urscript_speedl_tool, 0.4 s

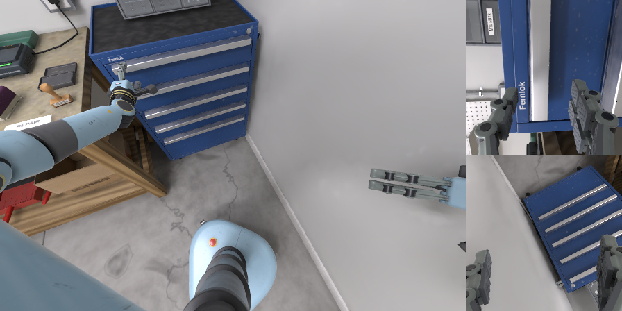R 363 353 132, -41 75 53, -91 -37 -17, 104. L -394 372 550, -25 11 96, 2 99 -11, 58. Camera 468, 0 88 48, 100 0 0

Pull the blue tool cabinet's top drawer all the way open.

speedl(in_tool([0.000, 0.000, 0.000, 0.00, 0.00, 0.00]), a=5) # right
rq_move(0) # right
speedl(in_tool([0.001, -0.007, 0.029, 0.00, 0.00, 0.00]), a=5) # left
rq_move(113) # left
